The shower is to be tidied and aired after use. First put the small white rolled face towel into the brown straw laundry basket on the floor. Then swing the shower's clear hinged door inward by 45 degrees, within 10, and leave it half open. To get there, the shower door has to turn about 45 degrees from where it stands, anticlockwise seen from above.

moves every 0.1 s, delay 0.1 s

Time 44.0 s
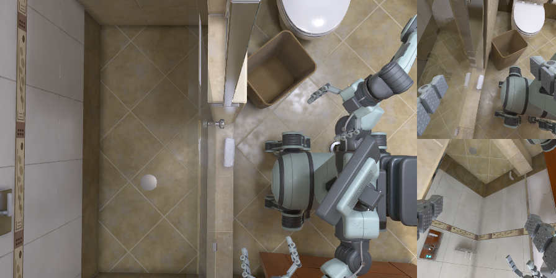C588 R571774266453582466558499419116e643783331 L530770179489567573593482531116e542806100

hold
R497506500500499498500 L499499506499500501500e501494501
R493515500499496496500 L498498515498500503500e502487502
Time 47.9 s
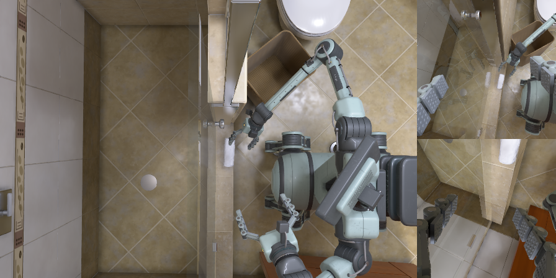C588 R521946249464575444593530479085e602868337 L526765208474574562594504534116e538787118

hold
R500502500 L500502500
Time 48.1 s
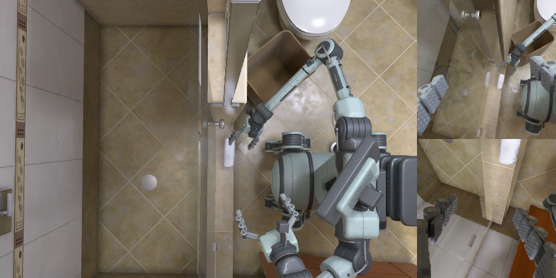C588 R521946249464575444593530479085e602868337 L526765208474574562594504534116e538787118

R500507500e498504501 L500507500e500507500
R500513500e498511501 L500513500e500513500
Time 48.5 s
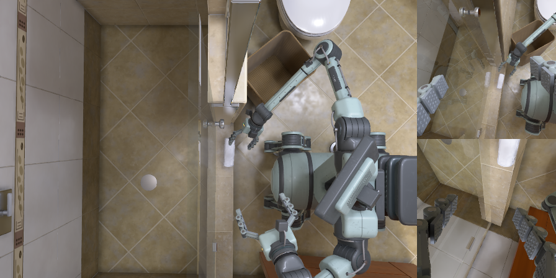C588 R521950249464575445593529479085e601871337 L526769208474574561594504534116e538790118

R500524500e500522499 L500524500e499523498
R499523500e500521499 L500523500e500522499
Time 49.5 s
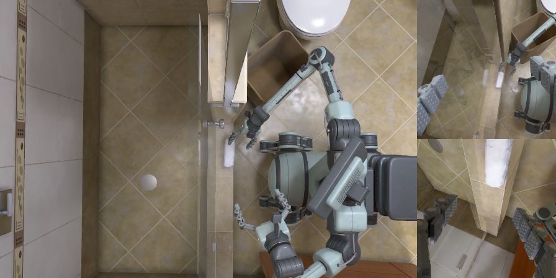C588 R521973249464575445593529479085e601894336 L526792208474574562594504534116e538814117

R500519500e500520500 L500519500e500519501
R500520500e500520500 L500520500e500520500
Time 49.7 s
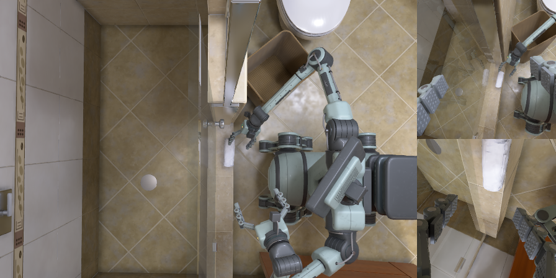C588 R521977249464575445593529479085e601899336 L526797208474574562594504534116e538818117

R500519500e499520500 L500519500e500519500
R500516500e500518501 L500516500e501517501
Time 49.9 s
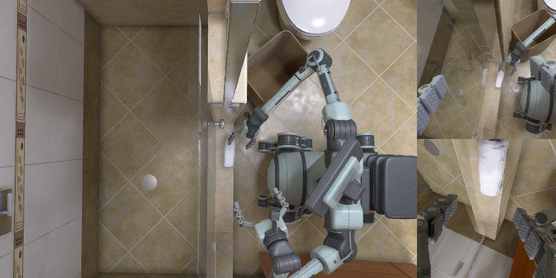C588 R521982249464575445593529479085e601903336 L526801208474574562594504534116e538823118

R500510500e500513502 L500510500e501512503
R500504500
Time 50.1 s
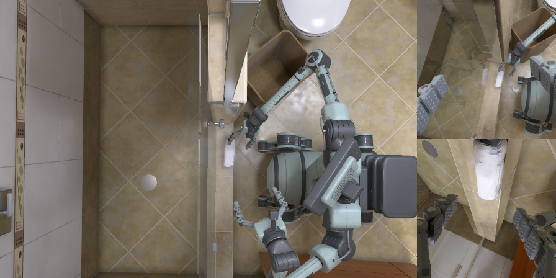C588 R521986249464575445593529479085e601907337 L526806208474574562594504534116e538827118

L501501500
hold
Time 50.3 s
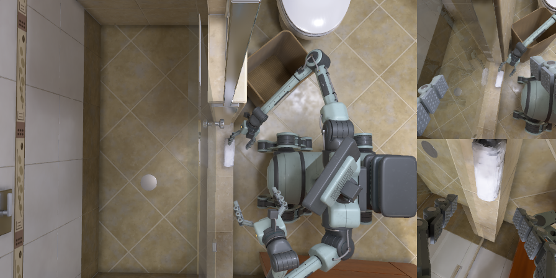C588 R521986249463575445593530479085e601909337 L526806208474574562594504534116e538828118

hold
hold
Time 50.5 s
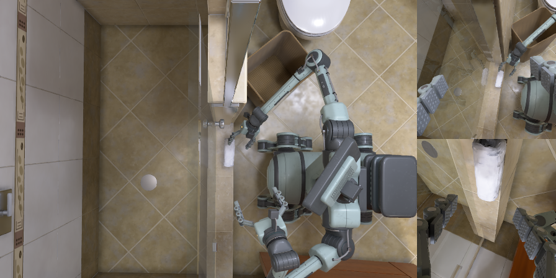C588 R521986249464575445593529479085e601909337 L526806208474574562594504534116e538828118

R495508496 L500500500
R491517492500500499500
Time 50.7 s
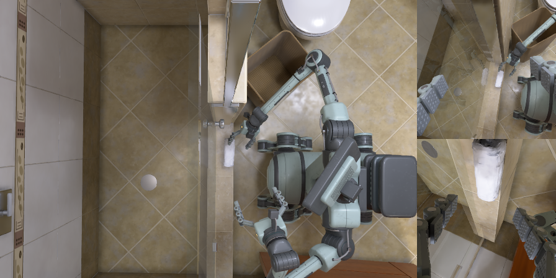C588 R521986249464575445593530479085e601909337 L526806208474574562594504534116e538828118

R489523490
R489527490
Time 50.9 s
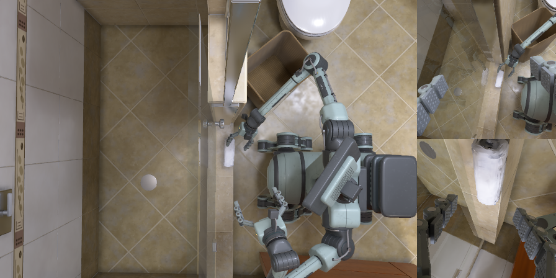C588 R519991247464575444593529479085e600912334 L526806208474574562594504534116e538828118

R488529489500501500500
R489529489
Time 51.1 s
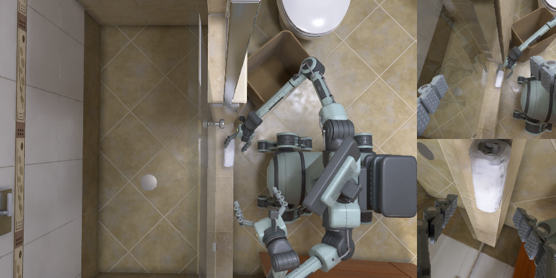C588 R517996245464575444593529479085e598917331 L526806208474574562594504534116e538828118

R490529491
R491527492
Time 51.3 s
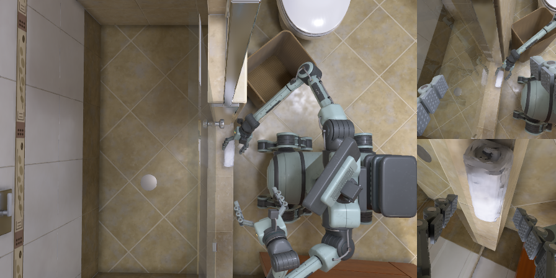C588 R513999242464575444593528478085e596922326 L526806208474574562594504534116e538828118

R494521493500500500500
R495514495
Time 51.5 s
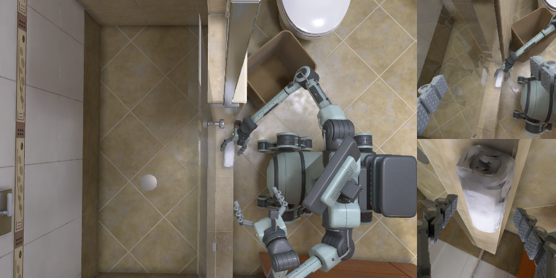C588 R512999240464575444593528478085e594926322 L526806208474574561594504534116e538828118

R497507498
hold
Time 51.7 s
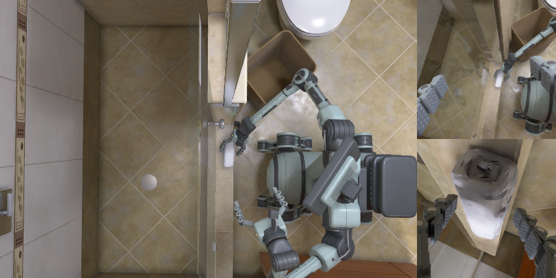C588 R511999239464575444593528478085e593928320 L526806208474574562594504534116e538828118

hold
R500501500500500500460
R500501500500500500460
